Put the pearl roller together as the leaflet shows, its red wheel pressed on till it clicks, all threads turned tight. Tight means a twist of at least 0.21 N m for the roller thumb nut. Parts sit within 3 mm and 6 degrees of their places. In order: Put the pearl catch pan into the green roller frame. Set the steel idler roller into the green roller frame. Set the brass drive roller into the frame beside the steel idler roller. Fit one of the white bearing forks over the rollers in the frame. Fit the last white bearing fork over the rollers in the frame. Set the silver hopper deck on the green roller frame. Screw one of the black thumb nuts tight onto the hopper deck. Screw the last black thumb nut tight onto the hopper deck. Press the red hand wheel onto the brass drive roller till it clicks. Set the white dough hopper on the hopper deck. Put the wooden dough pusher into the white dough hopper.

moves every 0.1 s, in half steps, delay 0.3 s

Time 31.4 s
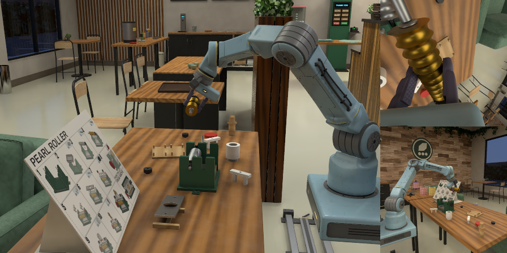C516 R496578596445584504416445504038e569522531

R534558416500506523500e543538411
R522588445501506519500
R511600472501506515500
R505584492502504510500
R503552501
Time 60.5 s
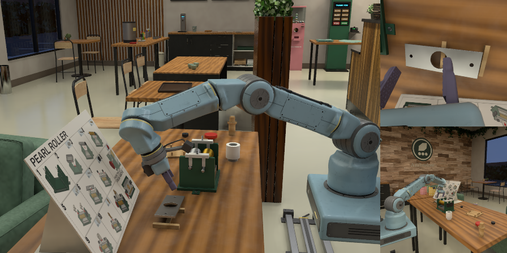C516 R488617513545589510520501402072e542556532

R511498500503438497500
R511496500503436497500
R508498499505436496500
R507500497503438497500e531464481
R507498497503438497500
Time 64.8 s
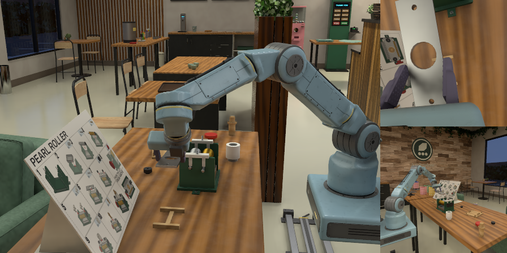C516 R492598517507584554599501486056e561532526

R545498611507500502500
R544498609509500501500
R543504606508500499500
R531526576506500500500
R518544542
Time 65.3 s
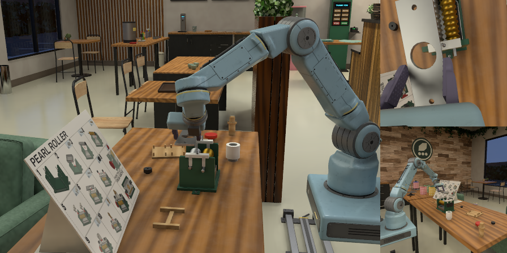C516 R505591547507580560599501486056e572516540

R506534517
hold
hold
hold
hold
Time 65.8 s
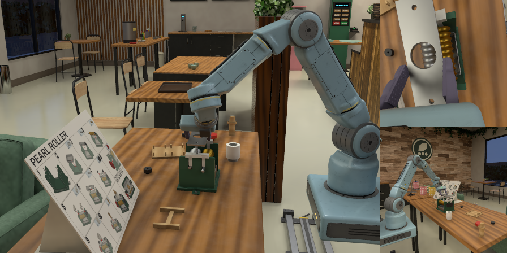C516 R512598565508577563599502486056e575513546

hold
R502502499502502499500
R502506499
R502508499500502500500
R504510499500502500500
R504510499
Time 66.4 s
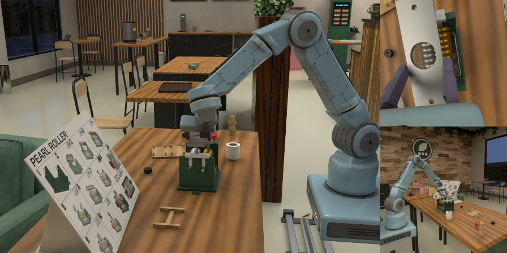C516 R512599565508577564599501485056e575513546

R501510497500502500500
R500508500
R500510500
R502510499
R500510500
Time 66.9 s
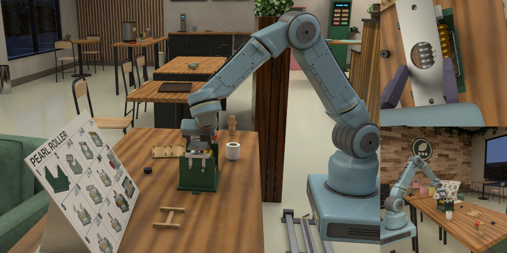C516 R513601565510577563599501483056e574514545

R500508500
R500508500
R500510500
R500510500
R500508500
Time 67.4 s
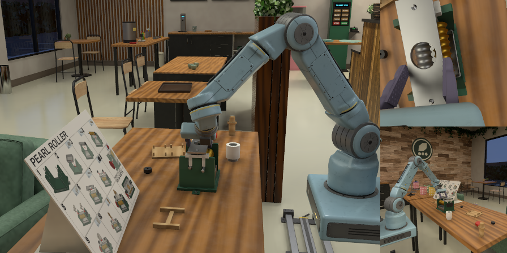C516 R513604565510577563599501483056e572515545

hold
hold
R500500500
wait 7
R500500500500500500510
hold
hold
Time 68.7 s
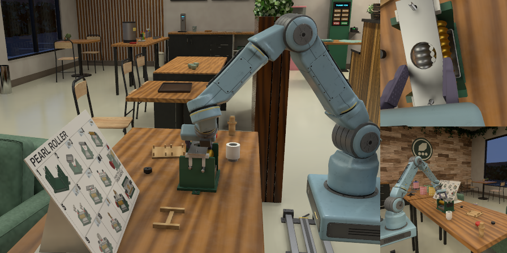C516 R513605565510577563599501483056e572515545

hold
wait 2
R504486499
R503470501
R487458509494498502500
R461458521485494501500
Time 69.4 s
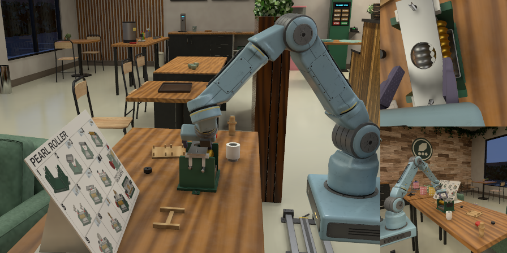C516 R513605565510577563599501483066e572515545

R435476536477490500500
R415494546471488503500
R405504554467486502500
R405506554467486502500
R404518552464486501500
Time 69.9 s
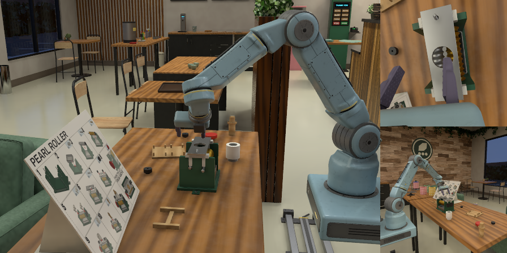C516 R505596569506583556599501488066e573513550

R407536547461484500500
R420560542461484500500
R434576534463486499500
R446582527467488498500
R457574521473488497500
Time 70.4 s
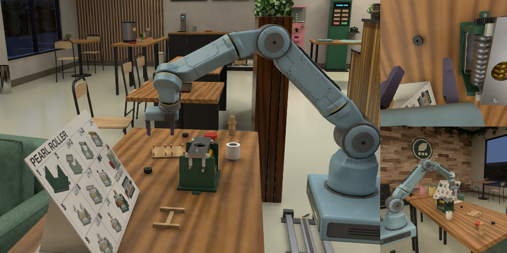C516 R483599582500595530600500500066e558525568

R476546511483492500500
R491518504494498500500
hold
hold
hold
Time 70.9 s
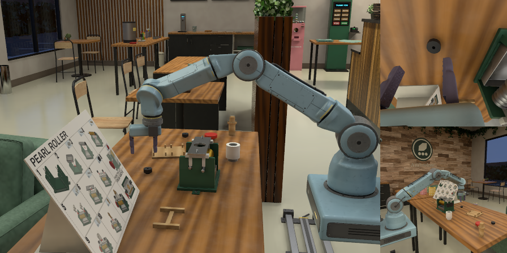C516 R467618590500600501599500513066e546543583

hold
R500532496500492500486
R501560491500484500500
R500566494500488500500
R499552496
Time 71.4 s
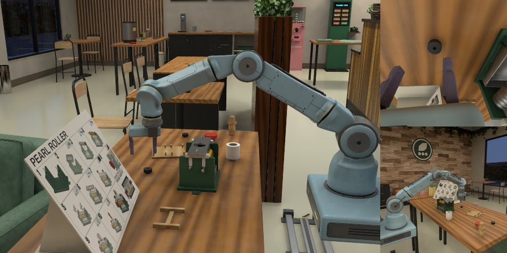C516 R467619590500600500599500513066e545544583

R497538499
R495528498
R497516499
hold
R500500500
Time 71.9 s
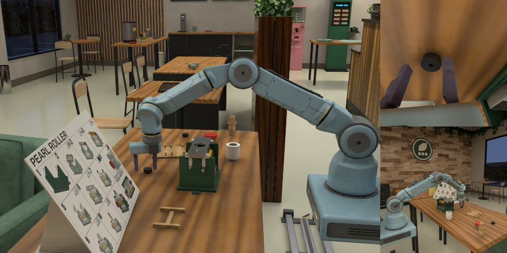C516 R467633589500600501598500520052e542549584

hold
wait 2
R498500501497498499460
R496500501497498499460
R496500501500500500460
R497500499500500500462
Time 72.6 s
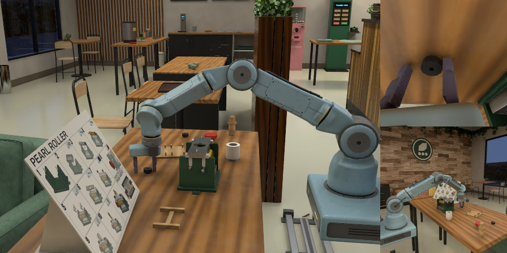C516 R466635589500600500598500520051e541551584

hold
hold
hold
hold
R504466500
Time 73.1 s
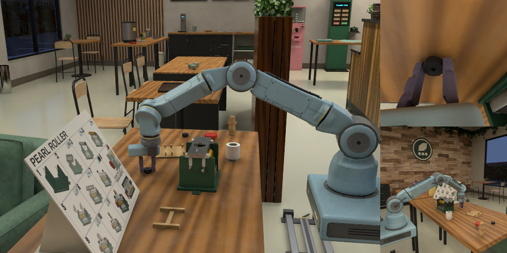C516 R466635589500600499598500521029e541552584

R509430501500496500500
R522400500500488500500
R537392501500482500500
R548386501502478499500
R556392502502476499500
R577420500499476498500
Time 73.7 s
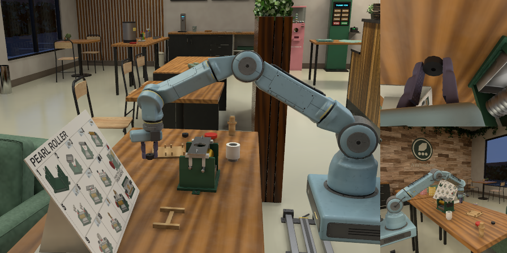C516 R468622589500600499597500525029e545544584

R604446503499476498500
R618476502500476500500
R620498501500476500500
R608510501499480498500
R589512502499484498500
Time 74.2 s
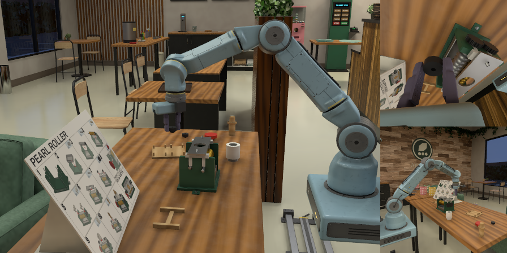C516 R490597589500600500588500547029e565521584

R552510501
R517504500
hold
hold
hold
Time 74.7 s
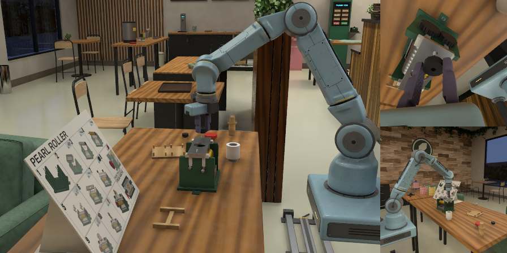C516 R512598590500600500581500559029e584508584

R500502500
R499506503
R499510503499498498500
R498512501
R498510501
R500510500
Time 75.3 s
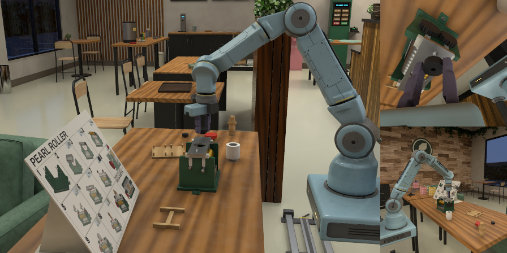C516 R512599589500600500581500559029e584508584

R500510500
R500510500
R500510500
R501512497
R501514497
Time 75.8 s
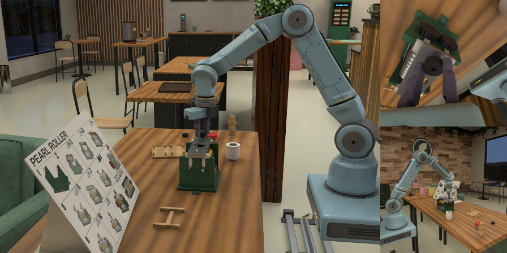C516 R512602590501600499580500560029e582509585

R500500500500500500500
hold
hold
hold
hold
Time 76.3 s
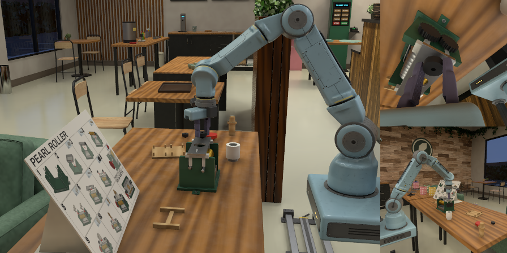C516 R512602590500600499580500560029e582509585

hold
R503500492500546500500
R506500487500592500500
R505500485500606500500
R501500487500604500500
R499502487500604500500
R497502486500606500500
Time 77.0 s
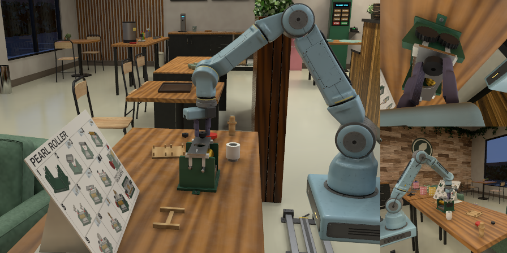C516 R512602589500600499592500539029e582509582

R495502487500606500500
R492502490500606500500
R491502493500606500500
R490502495502610499500
R489502498502610499500
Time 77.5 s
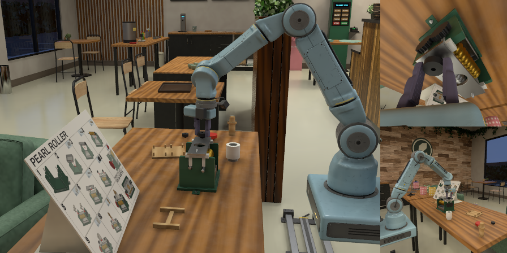C516 R512602586500600499583500445029e581508575

R487502501502614499500
R488502502502616499500
R490502506502616499500
R491502510502614499500
R492502512502616499500
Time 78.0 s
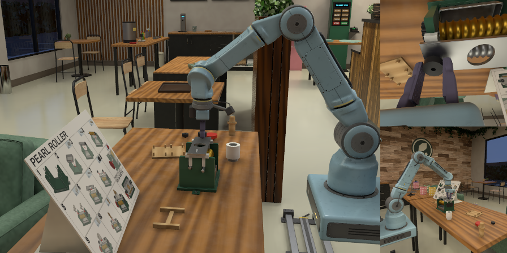C516 R509602584500600500497500400029e578509568

R495502515501616497500e480514465
R499504515501616497500
R502504516501612497500
R504504516501614497500
R508504516501614497500
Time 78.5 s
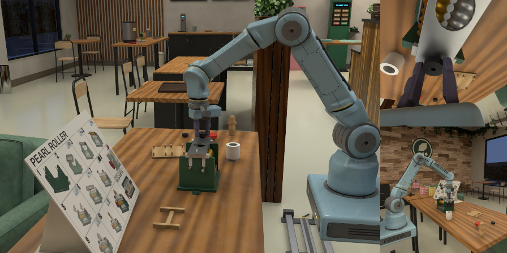C516 R505602586500600500410500456029e573512560

R510504515501616497500
R514504514501616497500
R515504511501616497500
R516504509500612496500
R519504505500616496500
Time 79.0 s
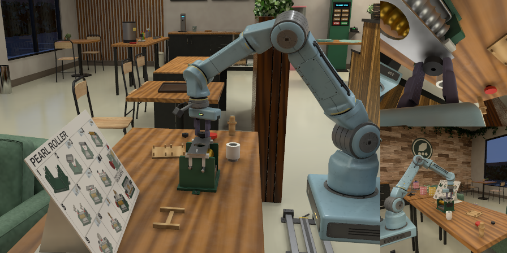C516 R506602590500600500425500566029e570516551

R519504504501614497500
R517504500501614497500
R516504498503616497500
R516504496503616497500
R514504497503598497500
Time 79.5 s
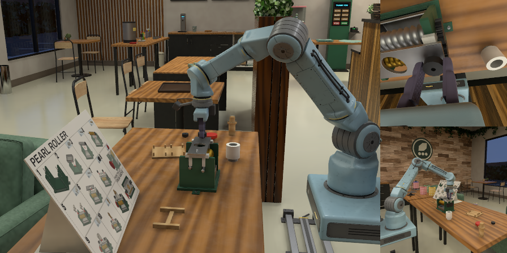C516 R509602590500600499522501597029e566521540

R509504501503554497500
hold
hold
R509504507501500497510e493510494
R512504508e492514490
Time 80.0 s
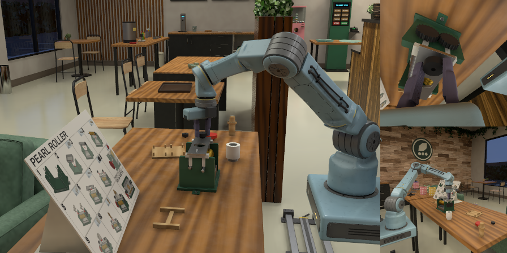C516 R512602588499600498589501545029e562529528

R509504507
R501502502501492497500
R496500506500454500500
R491500510500412500500
R487500511498392501500
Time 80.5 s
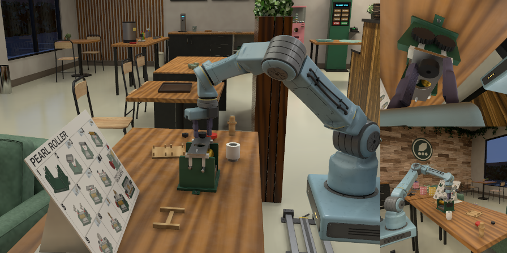C516 R513603590500600498590501544039e561531527

R484500508498388501500
R485498506498390501500
R483498500498390501500
R482500498498390501500
R483500496498392501500
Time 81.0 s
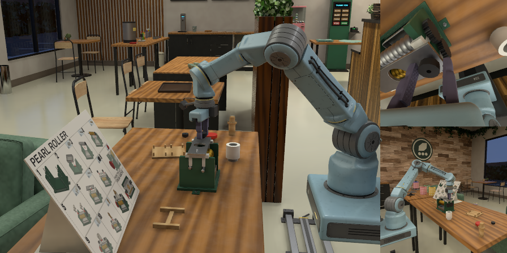C516 R511603592501600499534500594039e564523538

R484500491498390501500
R487500488498392501500
R490498485498390501500
R492498484498390501500
R495500482500388500500
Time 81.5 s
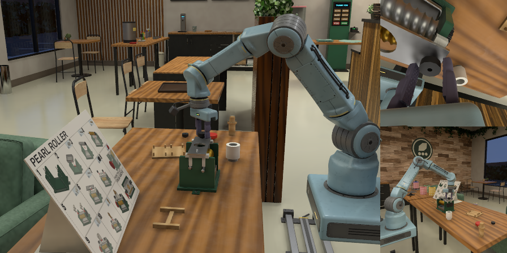C516 R506603591501600500436501577039e568517550

R500500483500388500500
R504500483498390501500
R507500484498390501500
R509500486500390500500
R512498487500390500500
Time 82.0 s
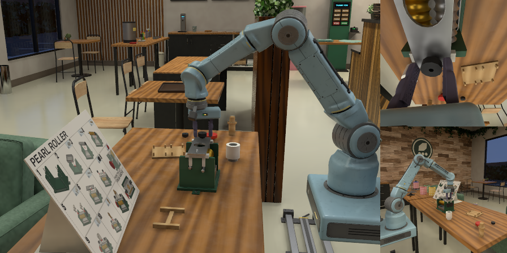C516 R505603587501600501401501484039e571514558

R514498492498390501500
R518500495498390501500
R516500498500392500500
R515500501500392500500
R515500505500392500500
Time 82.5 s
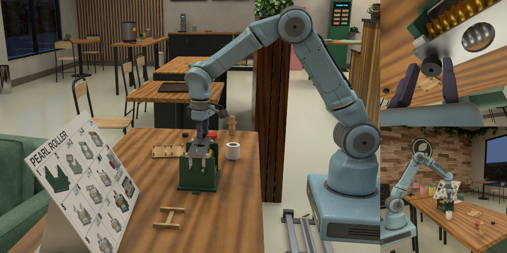C516 R507603583500600500455500411039e576510565

R516500507500392500500
R512500510500396500500
R509500513500396500500
R505500513497396499500
R501500513497396499500
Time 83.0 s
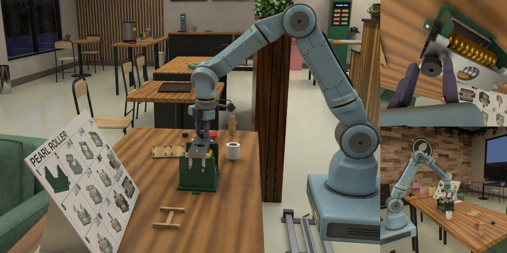C516 R511603584500600500553500415039e581508573

R498500511500428500500
R498500507501468502500
hold
R500500500
R499500498500502500461
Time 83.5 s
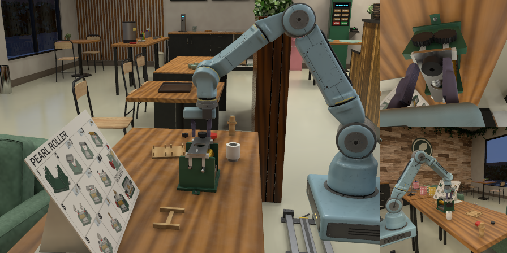C516 R513603588500600499600500499039e582508580

hold
R500500500
hold
hold
R504500500499500498500
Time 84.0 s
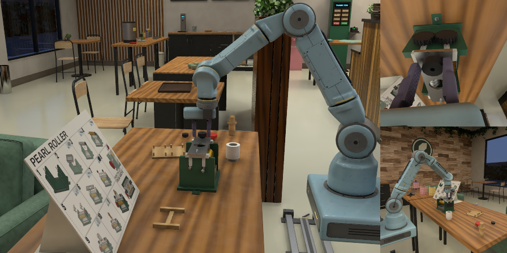C516 R513603588500600499600500501031e582508580

hold
R503500497500532500500
R501500491499576498500
R498500488499602498500
R496500489500608500500
